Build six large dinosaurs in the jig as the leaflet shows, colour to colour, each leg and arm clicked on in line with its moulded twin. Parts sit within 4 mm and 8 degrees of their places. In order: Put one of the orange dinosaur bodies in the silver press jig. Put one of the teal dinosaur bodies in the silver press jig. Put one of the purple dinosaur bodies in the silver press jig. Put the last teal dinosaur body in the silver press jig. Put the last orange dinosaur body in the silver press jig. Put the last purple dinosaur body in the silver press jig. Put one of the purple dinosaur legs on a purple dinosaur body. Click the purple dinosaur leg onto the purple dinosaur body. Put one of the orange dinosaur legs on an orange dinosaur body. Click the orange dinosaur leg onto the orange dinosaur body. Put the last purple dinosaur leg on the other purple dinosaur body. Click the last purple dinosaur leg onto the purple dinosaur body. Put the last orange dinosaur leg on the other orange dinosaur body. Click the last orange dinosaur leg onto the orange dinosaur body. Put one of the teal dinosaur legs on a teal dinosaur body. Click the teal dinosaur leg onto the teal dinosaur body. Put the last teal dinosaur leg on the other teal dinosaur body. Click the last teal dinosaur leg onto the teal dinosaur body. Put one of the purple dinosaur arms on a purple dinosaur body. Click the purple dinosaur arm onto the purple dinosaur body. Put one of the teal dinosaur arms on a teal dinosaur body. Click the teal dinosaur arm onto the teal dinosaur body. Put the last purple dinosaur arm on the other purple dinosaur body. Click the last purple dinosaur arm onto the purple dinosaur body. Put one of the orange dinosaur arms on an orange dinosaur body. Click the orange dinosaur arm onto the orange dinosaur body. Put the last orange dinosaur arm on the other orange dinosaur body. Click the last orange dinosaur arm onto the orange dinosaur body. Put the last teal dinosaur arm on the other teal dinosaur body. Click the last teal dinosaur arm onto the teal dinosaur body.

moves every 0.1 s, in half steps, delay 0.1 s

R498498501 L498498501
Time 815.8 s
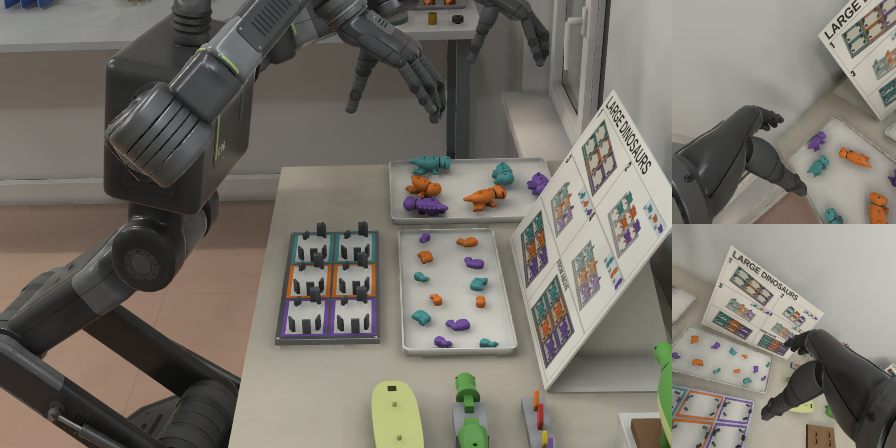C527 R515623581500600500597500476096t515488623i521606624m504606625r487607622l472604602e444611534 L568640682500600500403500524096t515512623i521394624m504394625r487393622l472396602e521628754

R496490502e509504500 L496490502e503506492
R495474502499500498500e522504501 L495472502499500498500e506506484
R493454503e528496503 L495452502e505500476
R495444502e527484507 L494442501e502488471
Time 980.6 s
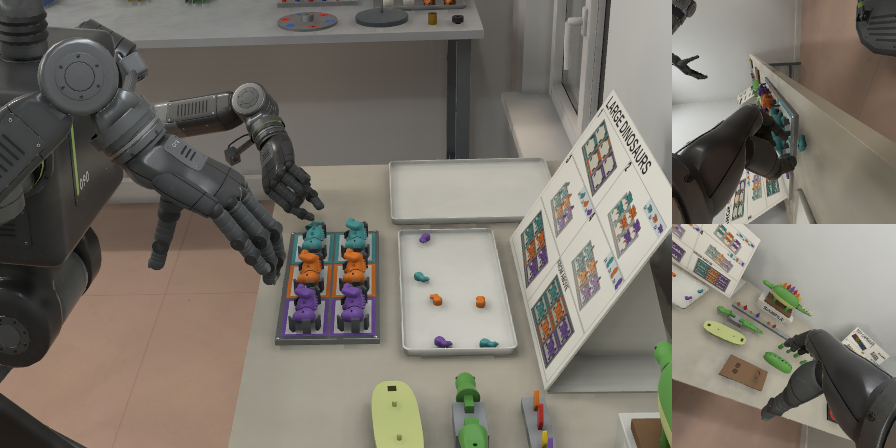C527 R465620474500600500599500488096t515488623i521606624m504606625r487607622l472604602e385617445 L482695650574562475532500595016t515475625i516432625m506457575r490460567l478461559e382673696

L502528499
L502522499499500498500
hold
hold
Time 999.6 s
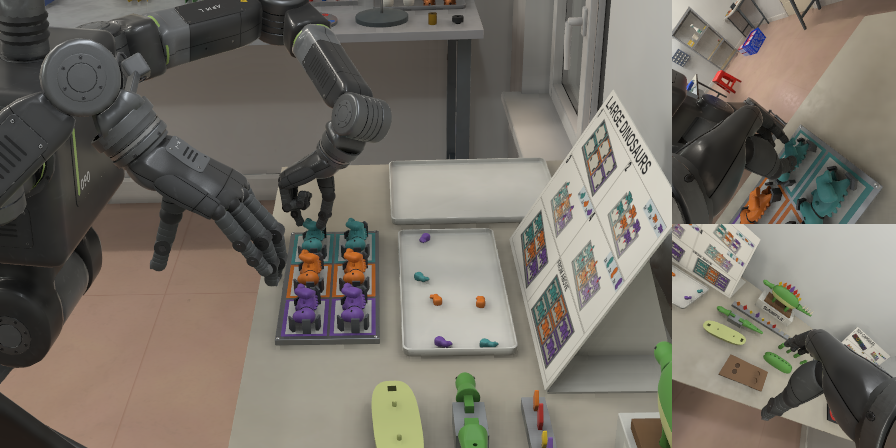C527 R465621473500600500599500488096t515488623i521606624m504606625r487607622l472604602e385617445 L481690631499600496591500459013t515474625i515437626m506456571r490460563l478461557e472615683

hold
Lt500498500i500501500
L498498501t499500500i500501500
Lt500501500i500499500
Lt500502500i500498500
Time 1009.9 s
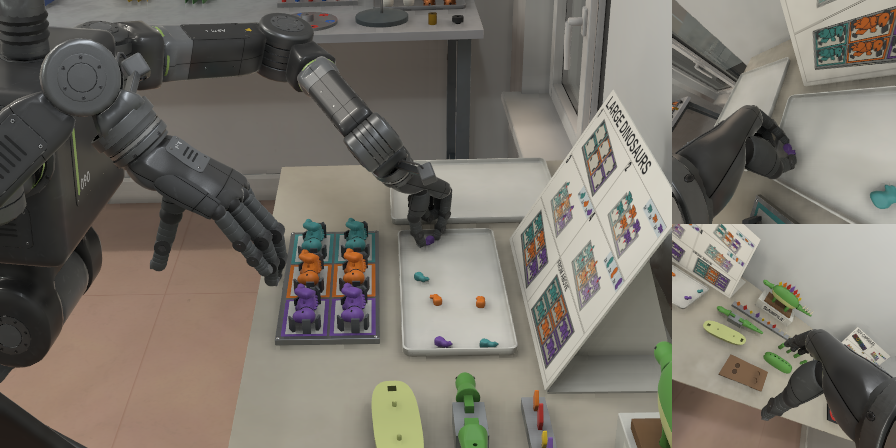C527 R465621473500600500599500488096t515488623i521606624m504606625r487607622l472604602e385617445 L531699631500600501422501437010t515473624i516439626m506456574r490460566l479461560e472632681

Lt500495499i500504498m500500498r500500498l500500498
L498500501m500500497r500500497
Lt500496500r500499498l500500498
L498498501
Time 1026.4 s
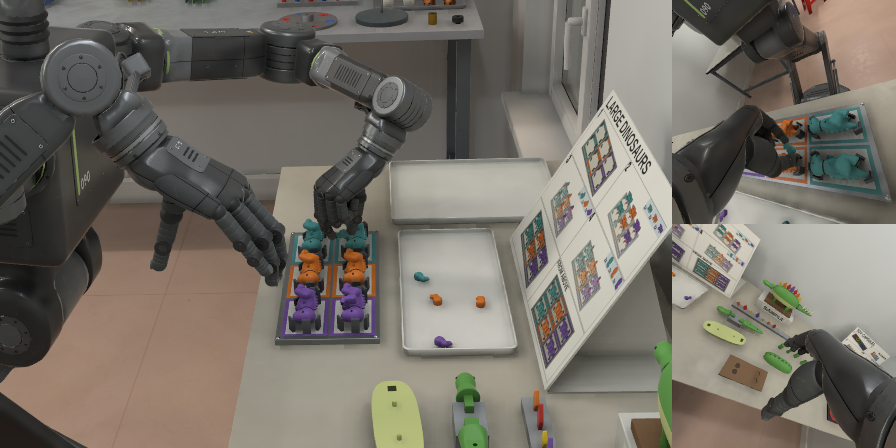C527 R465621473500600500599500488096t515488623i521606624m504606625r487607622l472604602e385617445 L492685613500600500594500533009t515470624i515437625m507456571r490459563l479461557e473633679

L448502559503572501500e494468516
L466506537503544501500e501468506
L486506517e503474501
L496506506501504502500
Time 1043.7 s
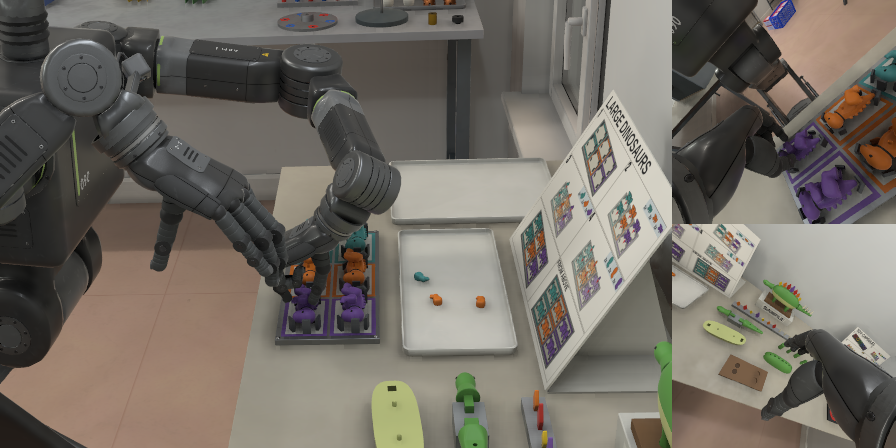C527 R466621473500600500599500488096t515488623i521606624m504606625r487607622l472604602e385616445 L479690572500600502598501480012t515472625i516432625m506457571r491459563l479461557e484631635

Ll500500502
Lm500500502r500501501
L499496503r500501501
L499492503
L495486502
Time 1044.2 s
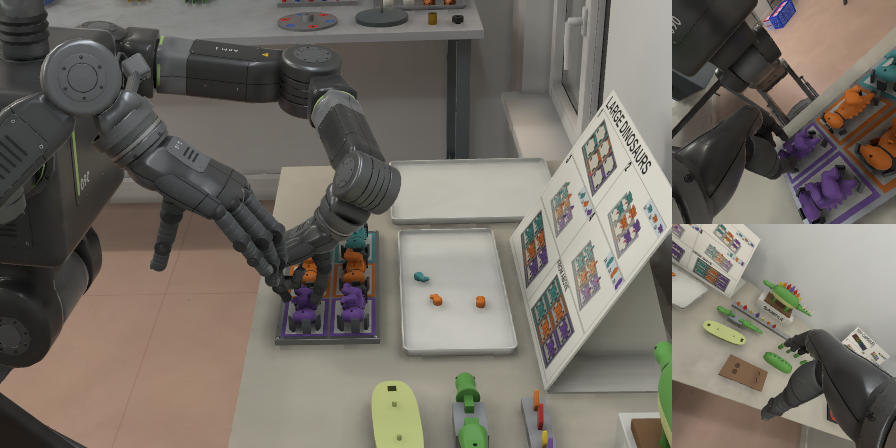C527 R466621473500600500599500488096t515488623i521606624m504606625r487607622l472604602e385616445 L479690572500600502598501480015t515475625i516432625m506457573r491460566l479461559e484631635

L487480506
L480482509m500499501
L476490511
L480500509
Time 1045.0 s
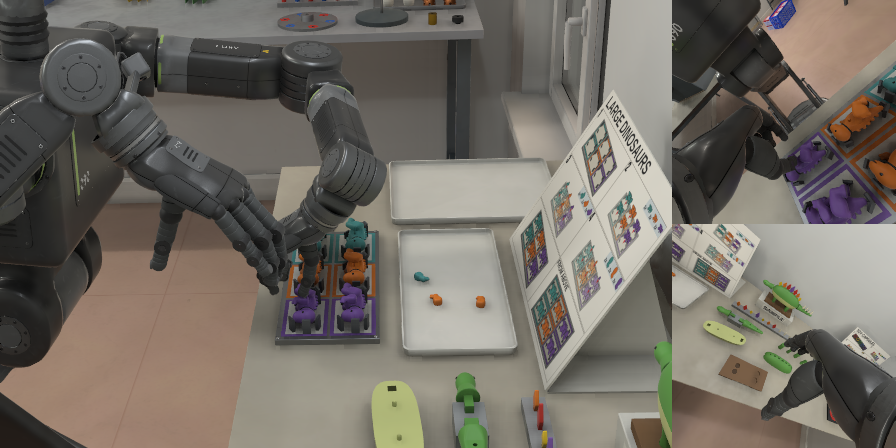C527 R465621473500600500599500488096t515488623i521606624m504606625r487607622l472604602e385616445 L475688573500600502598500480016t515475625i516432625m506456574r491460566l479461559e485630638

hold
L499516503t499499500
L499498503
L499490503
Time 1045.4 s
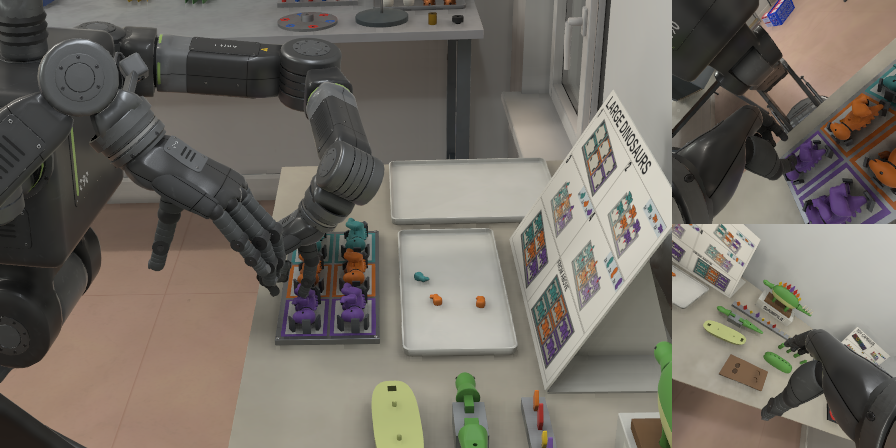C527 R465621473500600500599500488096t515488623i521606624m504606625r487607622l472604602e385617445 L475688573502600502598498480016t515474624i516432625m506456574r491460566l479461559e485630638

L499490503
hold
hold
Lt500501500
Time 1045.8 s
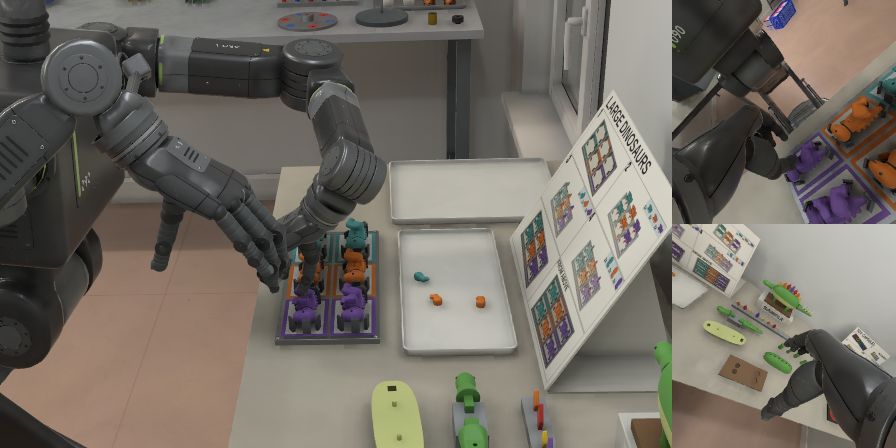C527 R466621473500600500599500488096t515488623i521606624m504606625r487607622l472604602e385617445 L475687573500600502598501480015t515474624i516432625m506456574r491460566l479461559e485630638

L501496502500496500500t500503500i499497500
L515488504500484500500t500509500i499492500
L535480510498466501500
L569482517497432499500i500495500e498488554
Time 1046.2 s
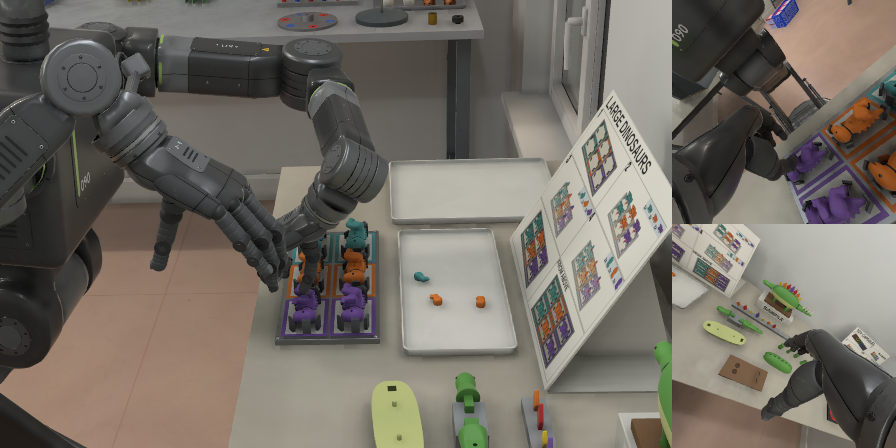C527 R465621473500600500599500488096t515488623i521606624m504606625r487607622l472604602e385617445 L477685574500600502599501487023t515479624i515427626m506456574r491460566l479461559e485629640

L598492524499404498500e494494569
L615498527499388498500e490498575
L620500527497384499500e488502571
L619498525497382499500e487498568
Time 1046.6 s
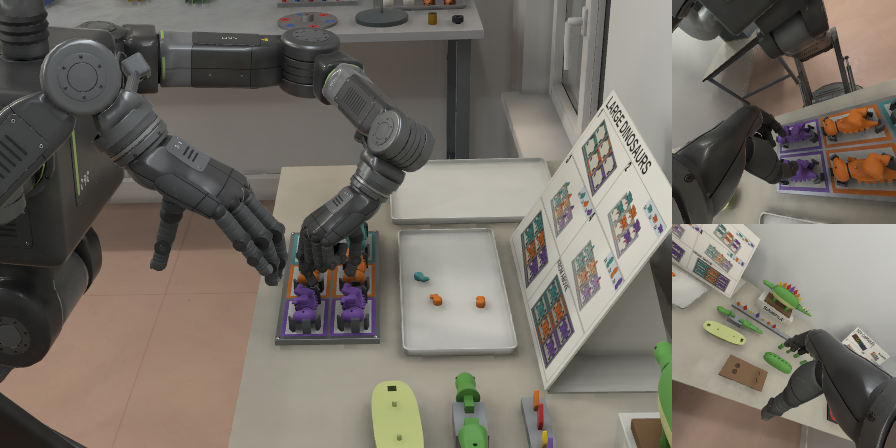C527 R466621473500600500599500488096t515488623i521606624m504606625r487607622l472604602e385617445 L497684578499600501586500551028t515483624i515424626m506456574r491460566l479461559e483628655

L618500523499384498500e483494560
L614510525499390498500e487496545
L607524524498400496500e490498531
L576540518498432496500
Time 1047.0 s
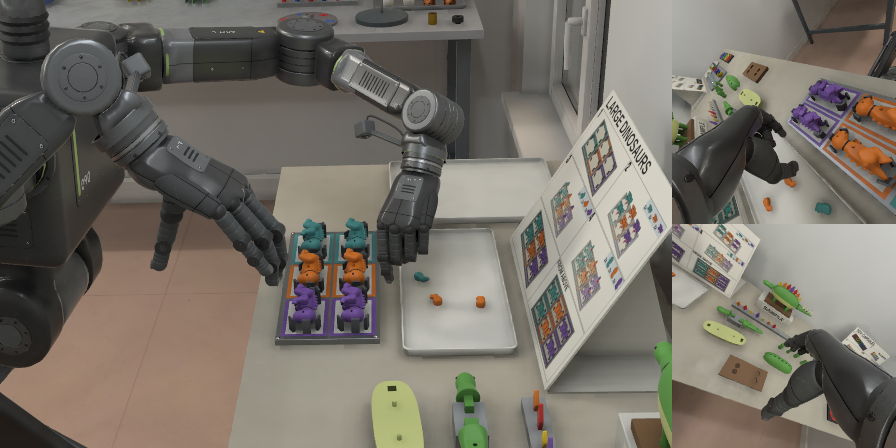C527 R466621473500600500599500488096t515488623i521606624m504606625r487607622l472604602e385617445 L520686583498600500524500597028t515483624i515424626m506456574r491460566l479461559e481628664

L546546510501464497500
L519538503
L504520500
L499504503499500498500
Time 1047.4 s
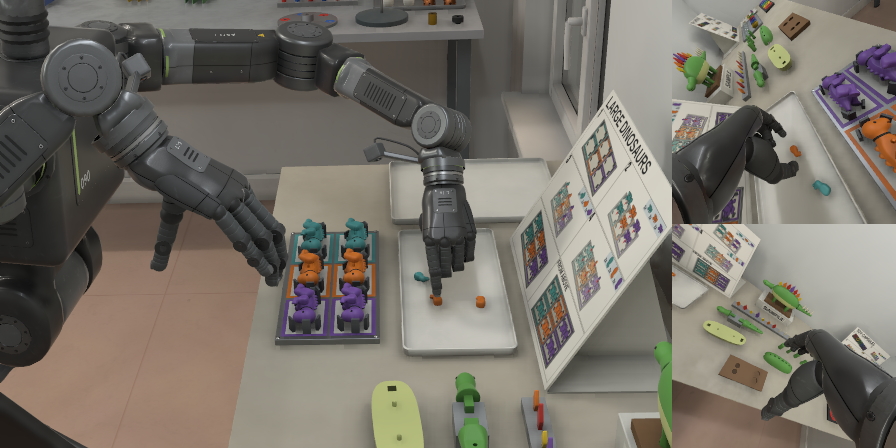C527 R466621473500600500599500488096t515488623i521606624m504606625r487607622l472604602e385616445 L529694584499600501500499600028t515483624i515424626m506456574r491460566l479461559e480631663

hold
hold
hold
hold
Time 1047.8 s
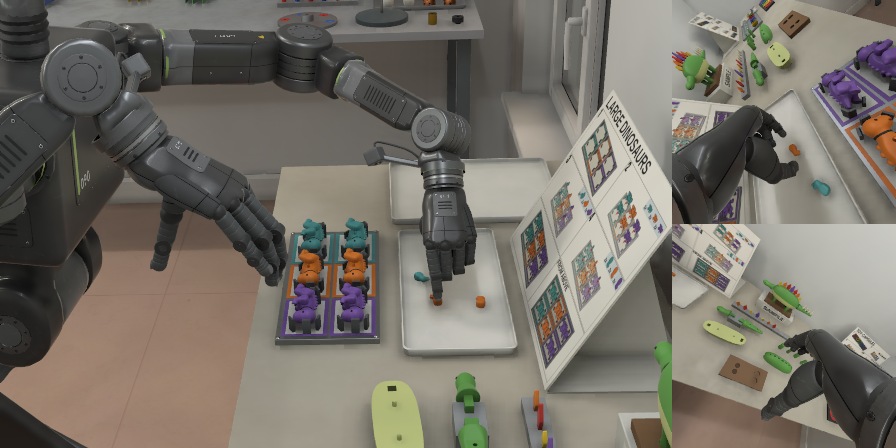C527 R466621473500600500599500488096t515488623i521606624m504606625r487607622l472604602e385616445 L529694585500600500500500600028t515483624i515424626m506456574r491460566l479461559e480631663

L499508498t500494500i500506500
L498518496
L499522498i500506500
L498520501t500496500i500506500
L499516503t500496500i500506500
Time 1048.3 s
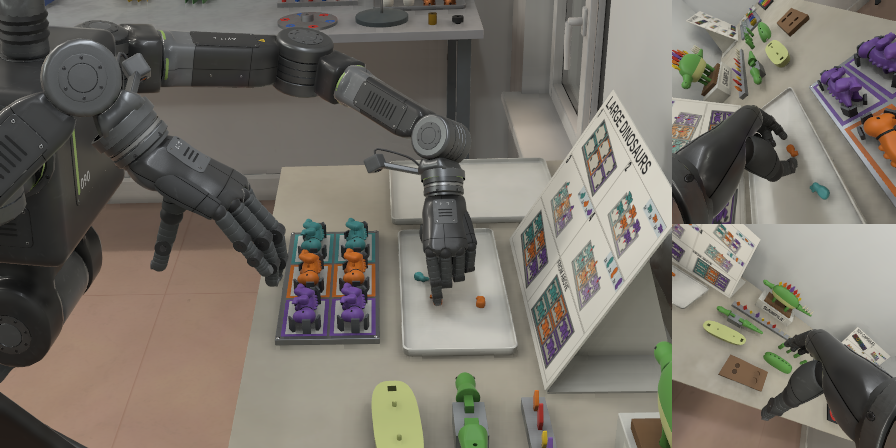C527 R466621473500600500599500488096t515488623i521606624m504606625r487607622l472604602e385616445 L529697584500600500500500600020t515477624i515429626m506456574r491460566l479461559e480633662

L499510503t500496500i500506500
L499504503t500496500i500506500
Lt500496500i500506500
Lt500496500i500507500
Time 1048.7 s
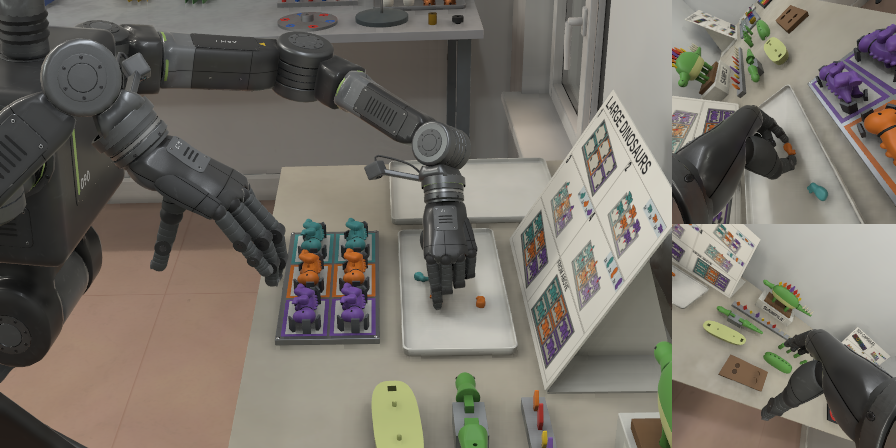C527 R465621473500600500599500488096t515488623i521606624m504606625r487607622l472604602e385616445 L530699584500600500500500600011t515472624i515436626m506456574r491460566l479461559e480634662

Lt500498500
Lt500497499i501505498m500500499r499500499l500500499
Lm500500497r499499498l500500498
hold
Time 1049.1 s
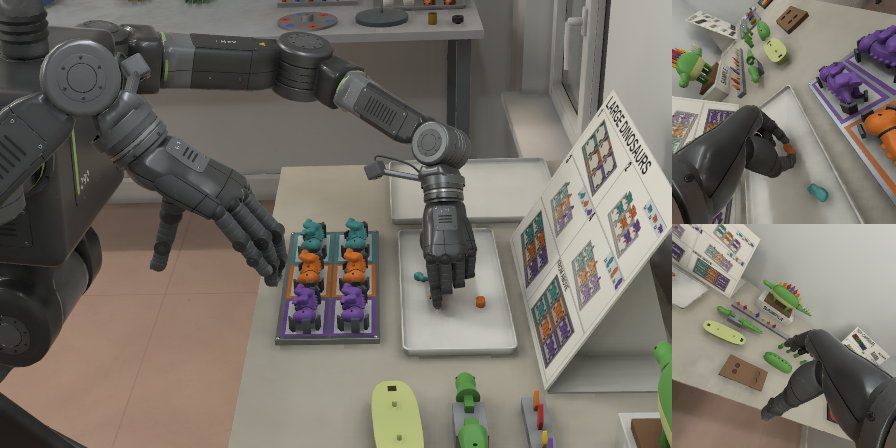C527 R465621473500600500599500488096t515488623i521606624m504606625r487607622l472604602e385616445 L529699584500600500500500600010t515472625i515439627m506456574r490460566l479461559e480634662

L499500503r500499498
hold
hold
L497498503
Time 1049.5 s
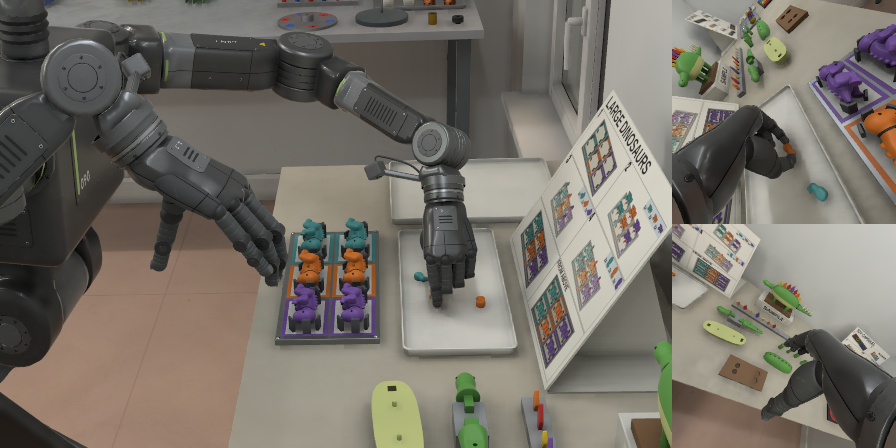C527 R466621473500600500599500488096t515488623i521606624m504606625r487607622l472604602e385616445 L530699584500600500500500600009t515472624i516439625m506456572r490459563l479461557e480634662

L497496503m500500498r500500499l500499499
L499488503
L501478502
L498470501
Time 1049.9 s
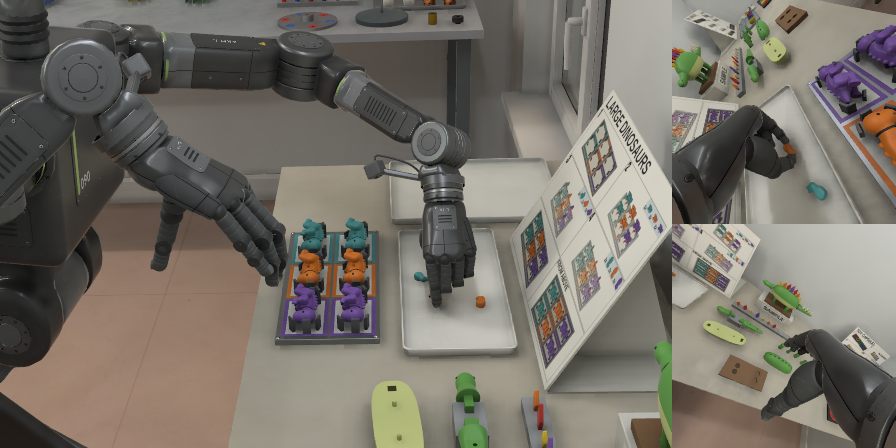C527 R466621473500600500599500488096t515488623i521606624m504606625r487607622l472604602e385616445 L529698584500600500500500600010t515472624i516439625m506456570r490459562l478460557e480633662

L498470501
L499478503
hold
hold
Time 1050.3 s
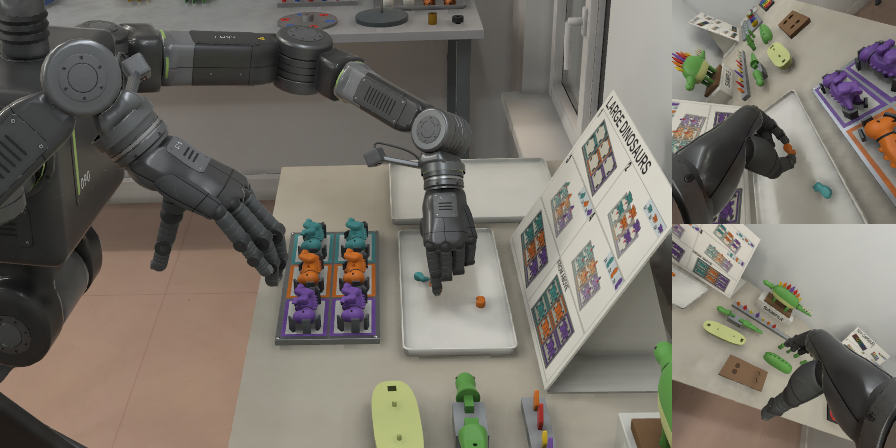C527 R466621473500600500599500488096t515488623i521606624m504606625r487607622l472604602e385616445 L529693584500600500500500600010t515472624i516439625m506456570r490459562l478460556e480631663

hold
L485486507500488500500e494480525
L470472516500474500500e487458550
L456462524499458498500e481436564
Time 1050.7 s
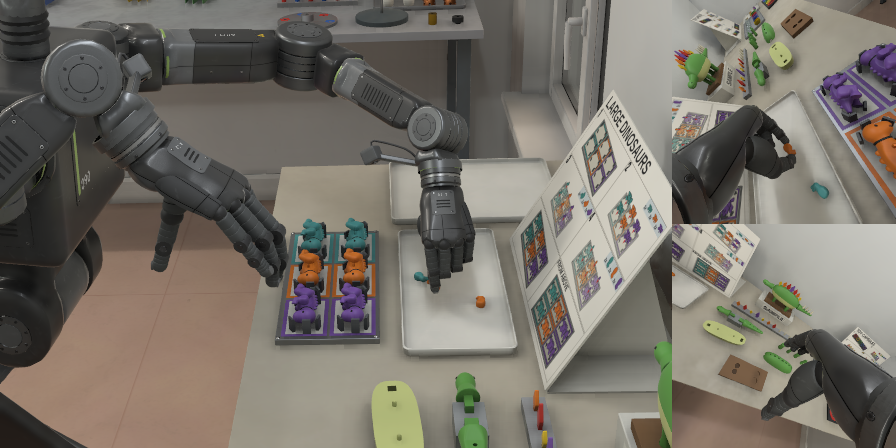C527 R466621473500600500599500488096t515488623i521606624m504606625r487607622l472604602e385617445 L527691585500600501492499600010t515472624i516439625m506456570r490459562l478460556e479628667

L448462526500446500500e475426562
L444464526500442500500
L447478524499440503500
L451490522499440503500e476484539
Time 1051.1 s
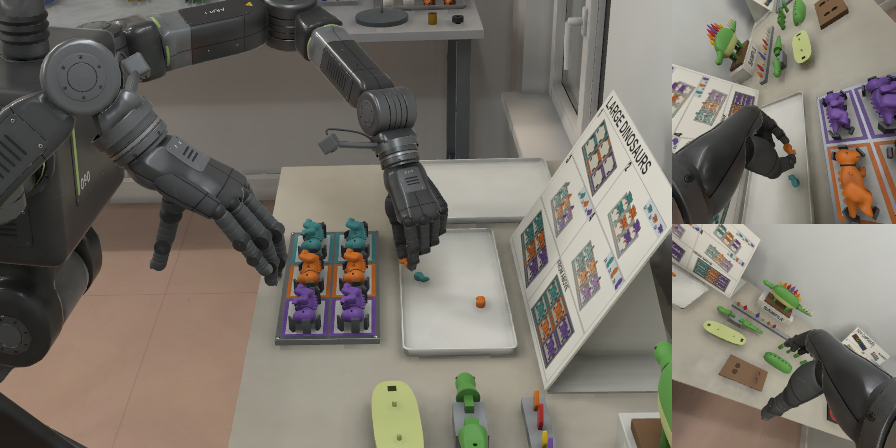C527 R465621473500600500599500488096t515488623i521606624m504606625r487607622l472604602e385617445 L517685590500600501455499589010t515472624i516439625m506456570r490459562l478460556e474613678

L454500521500440504500e481528535
L455500522499434503500e482556532
L447500528499420503500e482576523
L440496532499410503500e490570507
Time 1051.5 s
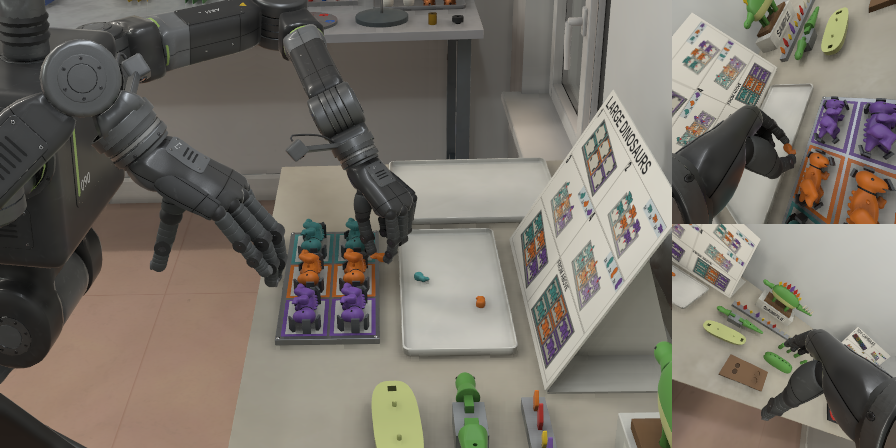C527 R465621473500600500599500488096t515488623i521606624m504606625r487607622l472604602e385617445 L508685594498600500424498565010t515472624i516439625m506456570r490459562l478460556e471619684

L447500528500418500500e502544495
L462504522500440500500e510520482
L479506512501468502500
L494508505501488502500
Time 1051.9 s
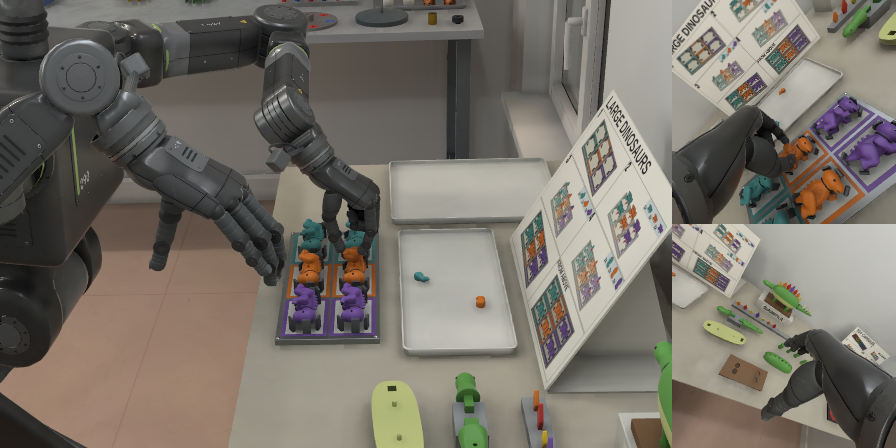C527 R465621473500600500599500488096t515488623i521606624m504606625r487607622l472604602e385617445 L498685599498600498402498520010t515472624i516439625m506456570r490459562l478460556e470629684

hold
hold
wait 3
L501500502
hold
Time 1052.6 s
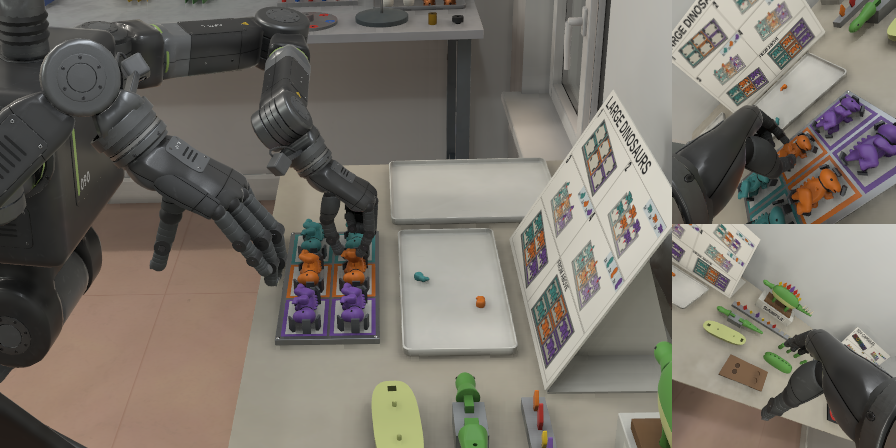C527 R465621473500600500599500488096t515488623i521606624m504606625r487607622l472604602e385617445 L498686599498600498402498519010t515472624i516439625m506456570r490459562l478460556e470629684

hold
L501500502
L500506500
L500510500500502500500
L500512500
L499512503
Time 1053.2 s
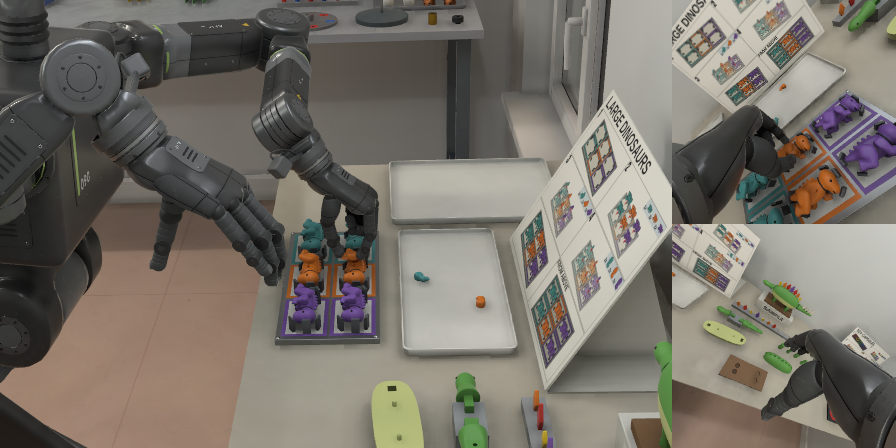C527 R465621473500600500599500488096t515488623i521606624m504606625r487607622l472604602e385617445 L498688598498600498402498519010t515472624i516439625m506456570r490459562l478460556e470630683

L499512503
L499510503
hold
hold
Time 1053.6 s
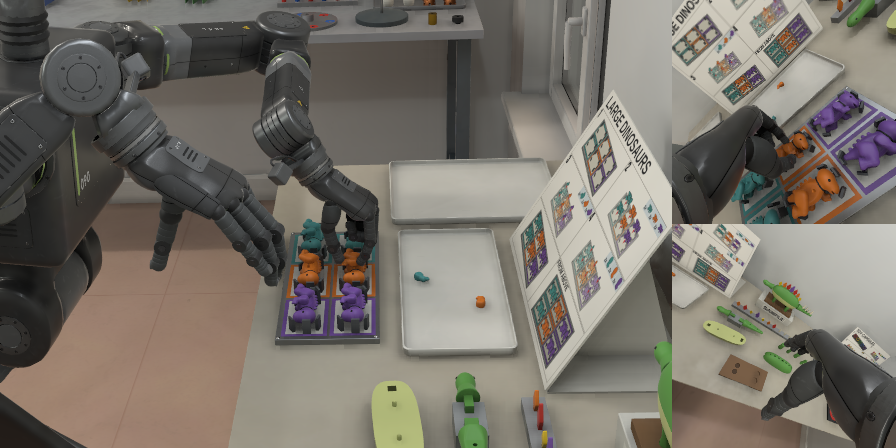C527 R465621473500600500599500488096t515488623i521606624m504606625r487607622l472604602e385617445 L498690598498600498402498519010t515472624i516439625m506456570r490459562l478460556e470631683

L501500502
hold
hold
Lt501497500i500502500
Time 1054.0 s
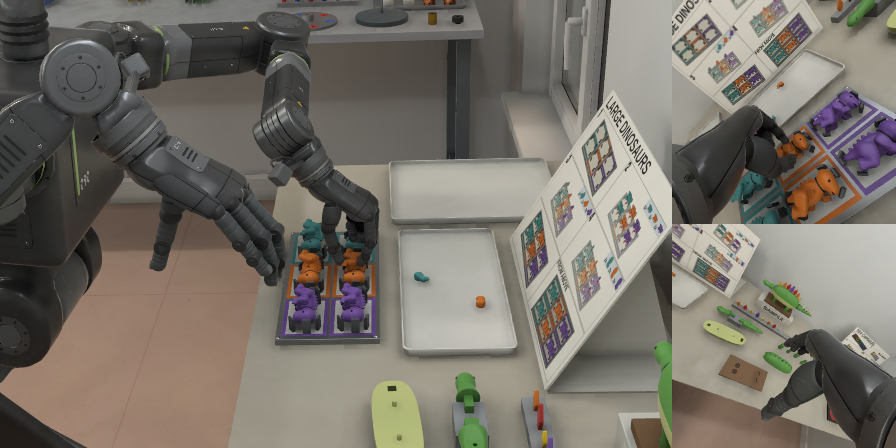C527 R465621473500600500599500488096t515488623i521606624m504606625r487607622l472604602e385617445 L498690598498600498402498520010t515472624i516439626m506456570r490459562l478460556e470631683

Lt500499500i500501500
Lt500501500i500500499
Li500499500
Lt500502500i500498500
L499498503t500502500i500497500
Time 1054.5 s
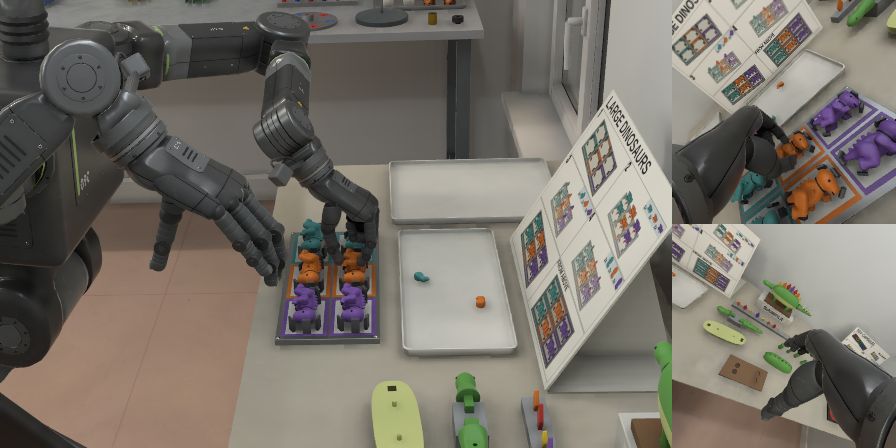C527 R465621473500600500599500488096t515488623i521606624m504606625r487607622l472604602e385617445 L498690598498600498402498520012t515474625i516438626m506456570r490459562l478460556e470631683

Lt500503500i500496500
Lt500501500i499495500m500500502r500500501l500500501
Lt500499500r500500502
Lm500500502l501501502
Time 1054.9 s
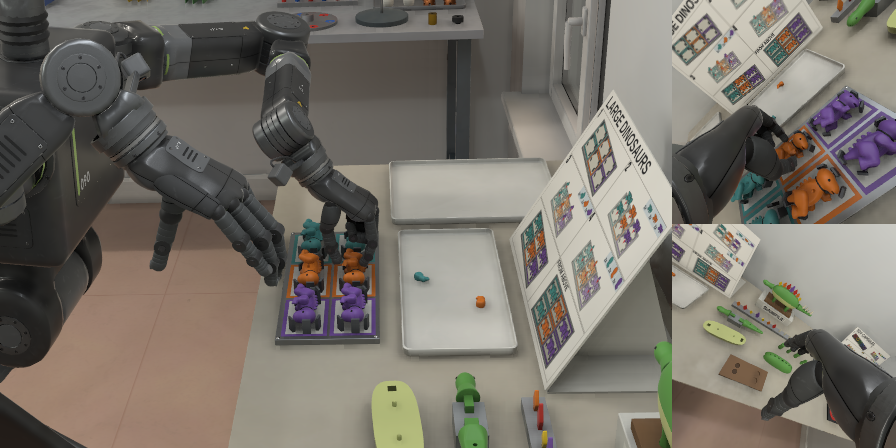C527 R465621473500600500599500488096t515488623i521606624m504606625r487607622l472604602e385617445 L498690598498600498402498520016t515475625i515433625m506456571r490459563l478460557e470631683

Lm500500502r500500502l501501502
L500496500
L500492500r500501501l500500501
L495486502m500500501r500501501
L485480507
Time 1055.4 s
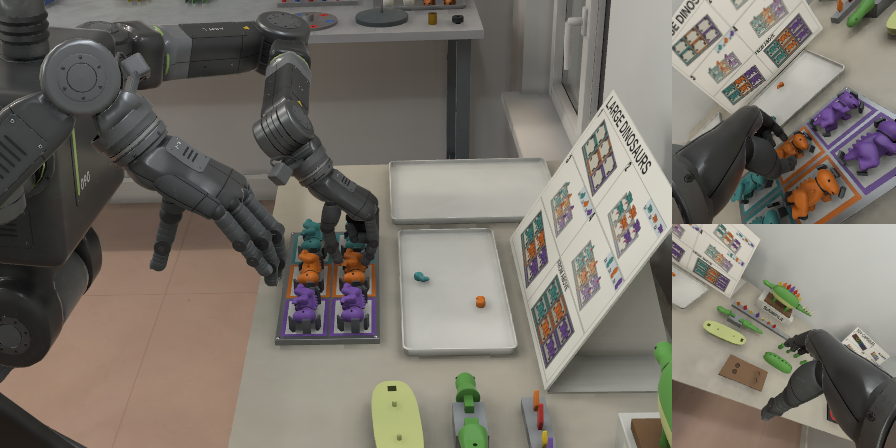C527 R465621473500600500599500488096t515488623i521606624m504606625r487607622l472604602e385617445 L498689598497600498402498519015t515474625i515432625m506456573r490460565l479461559e470631683

L480484509
L476492511
L482504508
L491510504
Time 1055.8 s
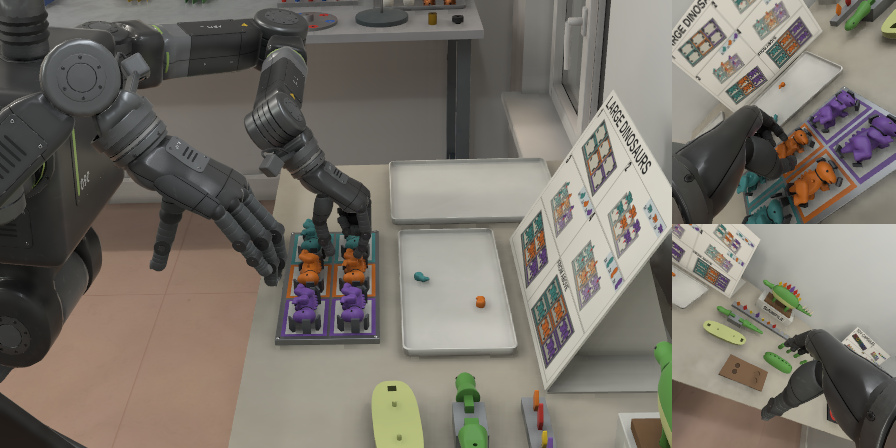C527 R465621473500600500599500488096t515488623i521606624m504606625r487607622l472604602e385617445 L494687600498600498402498520015t515474625i515432625m506456574r490460566l479461559e469631685

L499518503
L499526503
L497526503
Li500497501
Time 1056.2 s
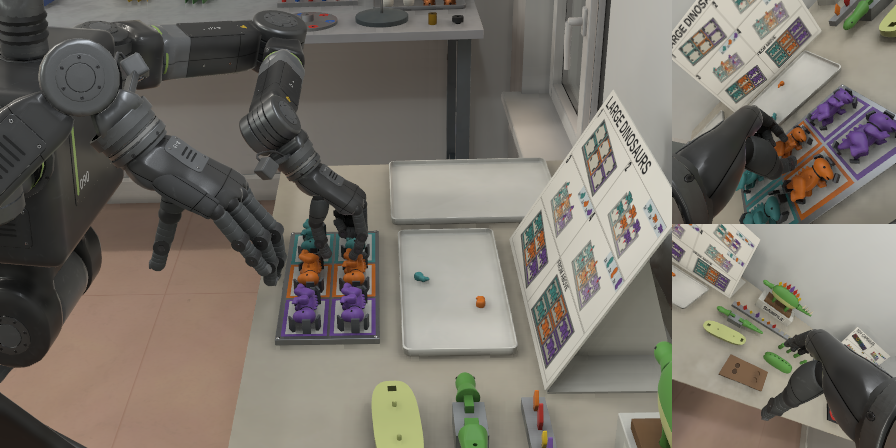C527 R465620473500600500599500488096t515488623i521606624m504606625r487607622l472604602e385617445 L494688599500600497402500520014t515474625i515435624m506456574r490460566l479461559e469632685

L495512504
L498494505i500496502e504486498
L500490504i500496502
L501492502
